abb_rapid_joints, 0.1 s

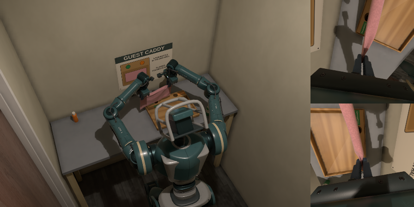R joints 103 20 -87 60 -88 93 -66, 611 -125 186, 18 5 -98, 94 28 18, 7. L joints 100 19 -82 75 -93 101 -18, 550 86 185, 17 5 -98, -95 -27 -17, 7. Torso joints 305. Base. Camera -759 351 1589, 65 -18 -74, -28 -96 -2
T_ROB_R: MoveAbsJ [102.6,19.7,-87.1,60.1,-87.9,92.6,-65.9], vmax, fine, tool0;
T_ROB_R: g_MoveTo 7.2;
T_ROB_L: MoveAbsJ [100.5,19.0,-81.9,75.4,-92.9,100.8,-18.2], vmax, fine, tool0;
T_ROB_L: g_MoveTo 6.9;
Set_torso [304.8];
Set_base [0.0,0.0,0.0];

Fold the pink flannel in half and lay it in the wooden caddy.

T_ROB_R: MoveAbsJ [102.5,20.0,-86.9,60.5,-87.9,92.3,-65.7], vmax, fine, tool0;
T_ROB_R: g_MoveTo 4.5;
T_ROB_L: MoveAbsJ [100.6,19.0,-82.0,75.7,-93.1,100.9,-18.0], vmax, fine, tool0;
T_ROB_L: g_MoveTo 3.9;
Set_base [5.9,0.3,-5.4];
